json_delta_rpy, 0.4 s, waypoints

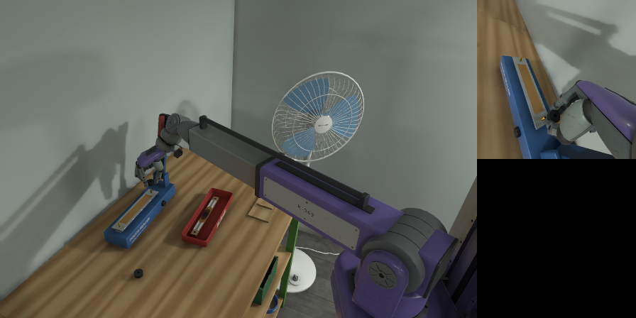R 718 -459 107, 0 0 -100, 95 31 0, 18, tips 15 31 122, 24 63 123, 6 63 122, -8 28 64, -17 31 56. Base. Camera 385 493 860, 3 -83 -56, -100 -6 4

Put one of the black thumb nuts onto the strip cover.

{"arm": {"position": {"x": -1.2, "y": 7.0, "z": -9.7}, "rotation": {"roll": -0.1, "pitch": -0.1, "yaw": -0.5}, "grip": 0.02, "thumb": {"thumb_x": 2.0, "thumb_y": 12.2, "thumb_z": -4.0}, "index": {"index_x": -1.3, "index_y": -7.1, "index_z": -2.0}, "middle": {"middle_x": 0.0, "middle_y": -3.4, "middle_z": -1.3}, "ring": {"ring_x": -0.3, "ring_y": -0.2, "ring_z": -0.5}, "little": {"little_x": 0.3, "little_y": 0.1, "little_z": 1.2}}, "base": {"forward": 0.6, "left": -0.3, "turn_left": 0.0}}
